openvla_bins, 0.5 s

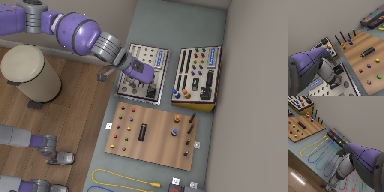R -203 349 709, -9 37 93, 99 10 5, 96, tips 15 -12 123, 21 106 124, 4 106 125, -13 107 122. L -7 -31 919, 1 38 92, -98 -19 9, 26, tips 15 -18 124, 15 -76 125, 6 -43 73, -10 -40 65. Base. Camera 914, -2 -37 -93

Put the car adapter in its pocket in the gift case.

128 128 128 128 128 128 255 128 128 128 128 128 128 128 128 128 128 128 128 129 211 102 129 130 129 69 128 128 128 128 128 128 128 128 128 128 128 128 128 128 128
